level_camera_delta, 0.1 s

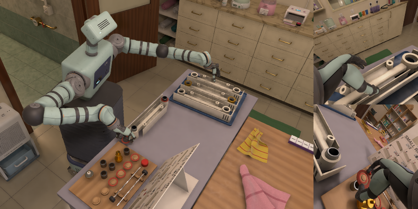R -115 1036 811, 0 100 -1, 96 0 -27, 24, tips 13 14 91, 13 65 91, 5 37 53. L 436 1036 1347, 32 90 -30, -50 -11 -86, 66, tips 13 0 104, 18 -79 105, 3 -79 105. Base. Camera 1968, 3 69 72, 100 -4 0

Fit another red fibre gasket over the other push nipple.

R510499531501482500485t501508498i501492497m500500500 L500500500500500500501t500500500i500500500m500500500 B500500500
